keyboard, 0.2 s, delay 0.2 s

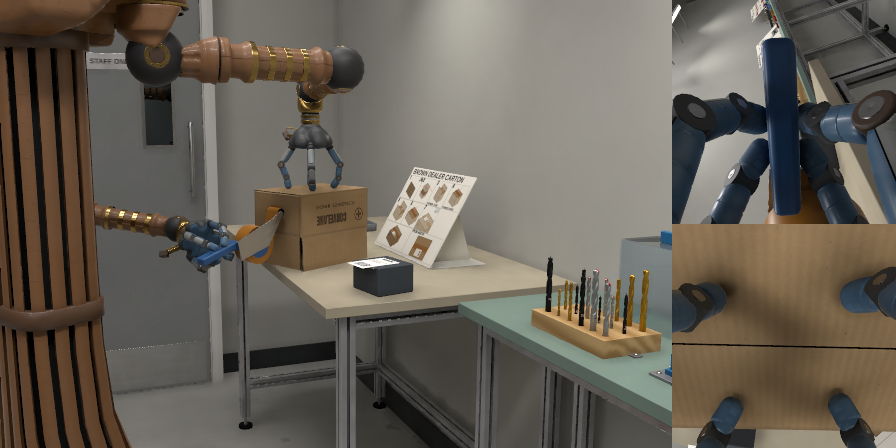R -77 226 2189, 0 100 0, 100 0 3, 118, tips 0 -69 179, 69 -3 178, 1 69 178, -70 4 178. L -320 387 1931, 58 9 -81, -43 88 -21, 25, tips 0 23 178, 23 -3 177, 3 -22 177, -21 4 177. Base. Camera 467, 0 16 99, 100 0 0

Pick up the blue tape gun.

R> f1 z3 index 1 2 0 ring 0 -3 0 L> x15 middle -2 0 0
